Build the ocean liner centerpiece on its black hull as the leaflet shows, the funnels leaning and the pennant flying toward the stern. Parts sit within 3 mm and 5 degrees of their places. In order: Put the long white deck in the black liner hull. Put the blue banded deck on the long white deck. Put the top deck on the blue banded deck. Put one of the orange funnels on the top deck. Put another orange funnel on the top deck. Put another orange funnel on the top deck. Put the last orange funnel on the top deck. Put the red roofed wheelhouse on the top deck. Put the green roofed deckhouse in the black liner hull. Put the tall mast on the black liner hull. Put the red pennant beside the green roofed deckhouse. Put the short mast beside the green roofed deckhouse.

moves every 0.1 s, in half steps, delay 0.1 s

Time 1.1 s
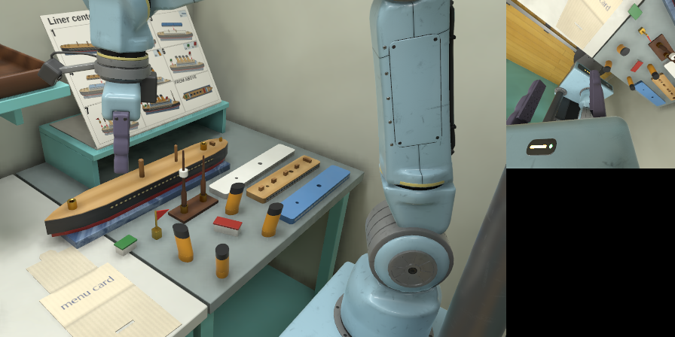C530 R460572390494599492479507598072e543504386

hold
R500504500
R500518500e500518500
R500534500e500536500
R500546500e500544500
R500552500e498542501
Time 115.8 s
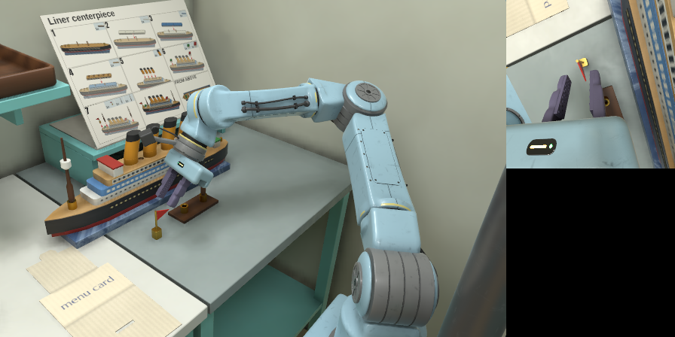C530 R464627437458581458429499570030e564590478

R504516499
hold
R500500500500500500500
R500500500
hold
R497504499
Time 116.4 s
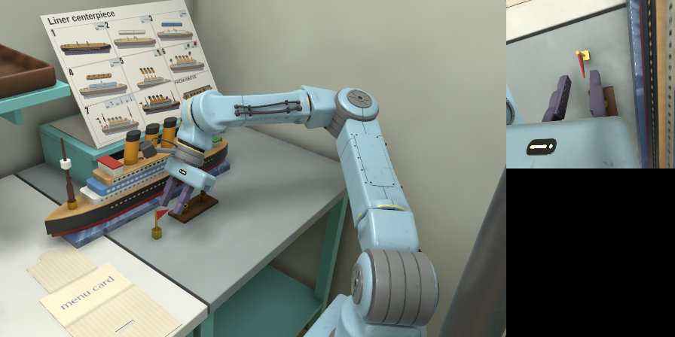C530 R465629437463582456424500565030e562592479

R495506497
R491514492
R488522489499498503500e485524507
R485528486e482528508
R484530484
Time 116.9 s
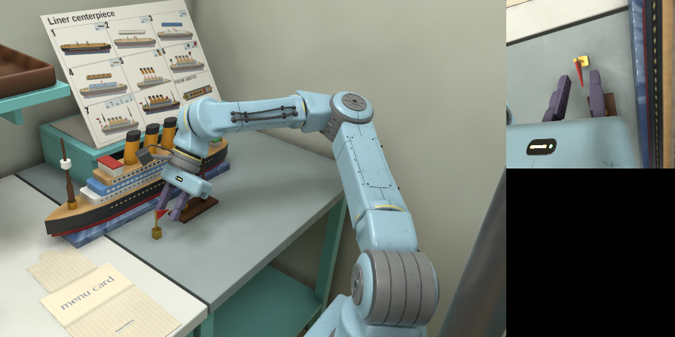C530 R462634434462581456423500564030e559596480

R486530482
R489526485
R492520488
R497512490498500501470
R500508494
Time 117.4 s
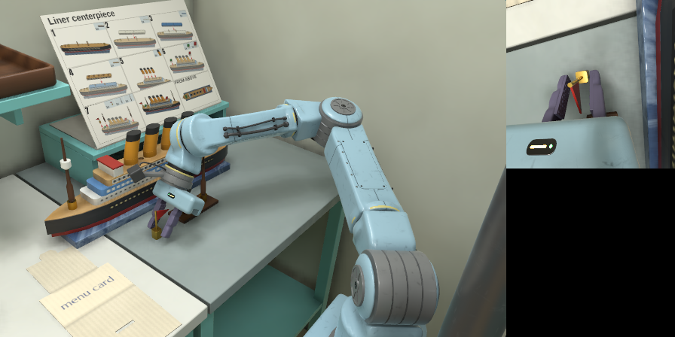C530 R459640430462581455423500564030e555598480

hold
hold
hold
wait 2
R500498500
R500488500e500490500
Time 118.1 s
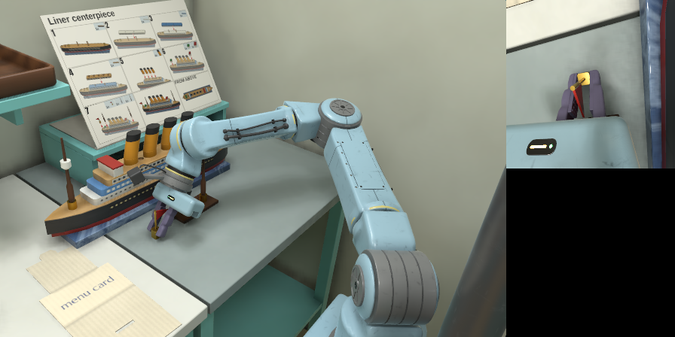C530 R459641430462581455423500564015e555598481

R500472500e500474500
R500460500e502460499
R500454500e502456499
R500452500e502456499
R500456500e502458499
